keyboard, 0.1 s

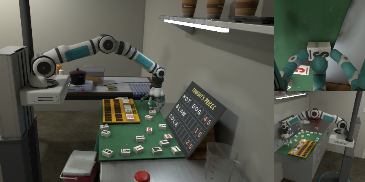R 160 617 1484, 0 100 0, 83 0 -56, 95, tips 0 -119 127, 111 -36 129, 17 21 147, 13 -17 93, -27 -9 147. Base. Camera 653, 2 32 95, 100 -5 0

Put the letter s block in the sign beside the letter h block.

> r11 x15
